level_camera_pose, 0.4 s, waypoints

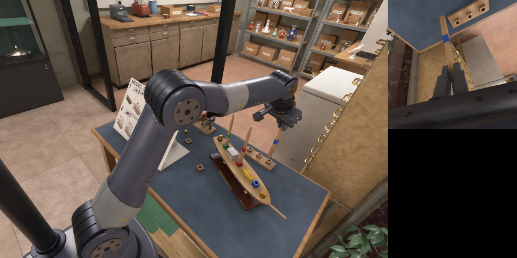R 360 430 593, 44 85 30, -56 -1 83, 8. Base. Camera 1506, 5 62 78, 100 -8 0
R590607398544585530444499583008 B500500500

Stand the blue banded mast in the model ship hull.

R576610377548585522458500591000
